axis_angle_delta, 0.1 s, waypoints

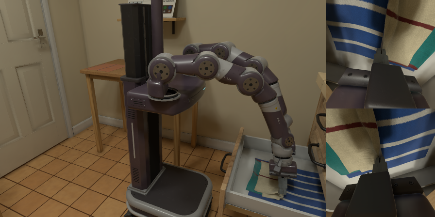R 549 -93 498, 18 -13 -98, 98 -1 18, 2. L 553 87 500, 18 0 -98, -98 1 -18, 2. Base. Camera 428 -947 1167, -41 83 -38, 90 43 -2

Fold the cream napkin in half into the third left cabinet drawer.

right position: 0.9 0.0 0.0; rotation: 0.00 -1.00 0.00 2.4; gripper: 0.2
left position: 1.0 0.0 0.0; rotation: 0.03 -1.00 -0.04 0.4; gripper: 0.1
base: 0.0 0.0 0.0
